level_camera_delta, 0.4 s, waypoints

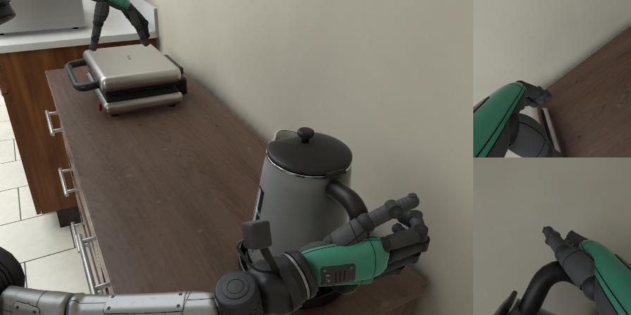R 186 324 440, 42 -18 89, 90 -7 -44, 0, tips 65 95 80, 24 88 103, 5 88 110, -13 84 106, -32 73 90. L -261 263 945, 0 100 0, -89 0 -45, 96, tips 15 12 123, 21 -106 124, 4 -106 125, -13 -107 122, -28 -104 102. Camera 499, 1 51 86, 100 -2 0

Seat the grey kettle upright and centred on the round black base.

R500500460500500501500t499500499i500492503m500496501r500496500l500495501 L500500501
